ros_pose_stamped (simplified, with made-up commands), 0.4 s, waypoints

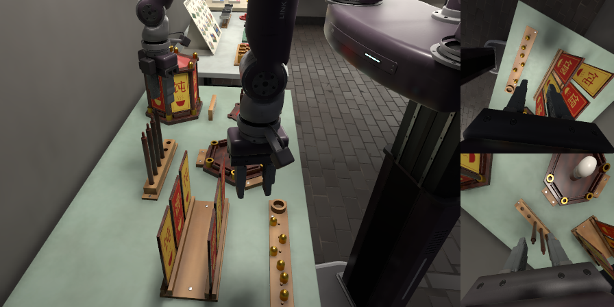R 530 -257 235, 0 -1 -100, -69 72 -1, 42. L 376 140 230, 1 0 -100, 100 -4 1, 40. Base. Camera 510 582 646, -16 -79 -59, -98 19 1
right_pose: {position: {x: 0.5301, y: -0.2568, z: 0.2346}, orientation: {x: 0.374, y: -0.927, z: 0.003, w: 0.000}}
right_gripper: {position: 0.0419}
left_pose: {position: {x: 0.3756, y: 0.1399, z: 0.2297}, orientation: {x: 0.720, y: 0.694, z: 0.002, w: 0.003}}
left_gripper: {position: 0.0398}
base: {forward: 0.0000, left: 0.0000, turn_left: 0.000}

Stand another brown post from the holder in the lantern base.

right_pose: {position: {x: 0.5511, y: -0.2516, z: 0.1709}, orientation: {x: 0.374, y: -0.927, z: 0.003, w: -0.004}}
left_pose: {position: {x: 0.3755, y: 0.1398, z: 0.2296}, orientation: {x: 0.720, y: 0.694, z: 0.002, w: 0.003}}
base: {forward: 0.0001, left: 0.0001, turn_left: 0.000}
